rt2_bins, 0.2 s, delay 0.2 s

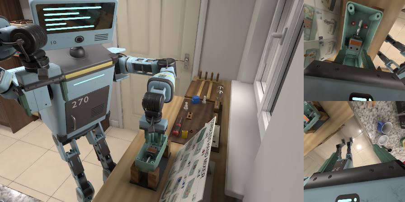R 328 -281 417, 0 0 -100, 0 -100 0, 110. L 505 43 151, 1 1 -100, -93 -37 -1, 45. Base. Camera 945 -491 760, -56 66 -50, 76 65 2

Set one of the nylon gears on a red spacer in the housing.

0 128 128 128 128 128 128 0 124 168 128 128 127 137 181 128 128 128
